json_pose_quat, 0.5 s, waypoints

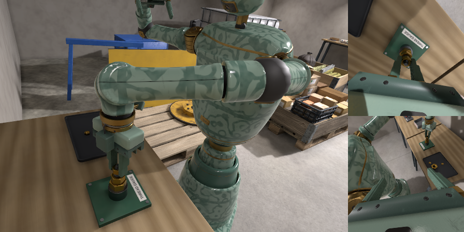R 301 -240 389, 13 77 -62, 98 -20 -4, 110. L 625 204 102, 0 1 -100, -36 93 1, 23. Camera 763 568 476, -53 -69 -50, -83 54 13
{"right": {"position": [0.301, -0.240, 0.389], "rotation": [0.290, -0.704, -0.562, -0.325], "gripper": 0.110}, "left": {"position": [0.625, 0.204, 0.102], "rotation": [0.002, -0.184, 0.983, 0.003], "gripper": 0.023}}

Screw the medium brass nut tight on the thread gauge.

{"right": {"position": [0.301, -0.239, 0.389]}, "left": {"position": [0.628, 0.204, 0.104], "rotation": [0.005, -0.289, 0.957, 0.006], "gripper": 0.040}}
